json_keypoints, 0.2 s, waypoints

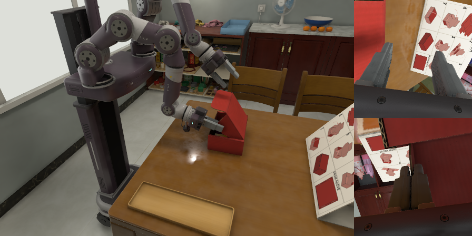R 538 -91 907, 96 2 -27, -3 100 -1, 6. L 539 33 1062, 72 1 -69, 69 0 72, 57. Base. Camera 660 -858 1432, -32 79 -53, 93 36 -3
{"right": {"points": [422.0, -93.5, 939.4, 538.0, -103.6, 907.6, 537.3, -77.4, 907.3]}, "left": {"points": [451.8, 31.9, 1145.2, 565.0, 33.3, 1090.1, 512.2, 33.5, 1034.6]}, "base": [0.0, 0.0, 0.000]}

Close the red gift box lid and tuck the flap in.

{"right": {"points": [422.4, -92.7, 941.2, 538.0, -111.7, 907.7, 537.1, -69.6, 907.3]}, "left": {"points": [433.1, 24.8, 1105.2, 546.4, 26.1, 1050.1, 493.5, 26.3, 994.6]}, "base": [0.5, -0.1, 0.000]}
